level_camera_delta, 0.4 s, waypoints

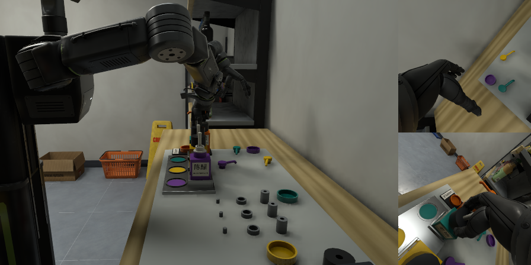R -4 222 955, 1 100 -2, -22 2 97, 41, tips 13 12 104, 20 66 105, 5 66 105, -8 34 52, -18 33 48. L 145 125 1130, 1 100 0, -98 0 19, 81, tips 13 10 103, 18 -89 104, 3 -90 105, -11 -90 102, -24 -88 86. Base. Camera 1217, 0 24 97, 100 0 0

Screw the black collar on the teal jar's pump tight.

R500500501502542501485t502514498i499492499m501491498r500500498l500500497 L500500501500500500500
